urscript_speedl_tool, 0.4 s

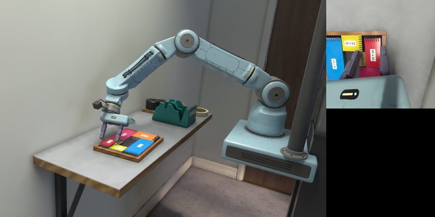R -186 387 906, -13 79 -59, -98 -2 20, 48. Camera 1229, 2 28 96, 100 -9 0

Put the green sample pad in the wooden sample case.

speedl(in_tool([-0.009, 0.001, -0.042, -0.17, 0.02, 0.20]), a=5)
rq_move(29)
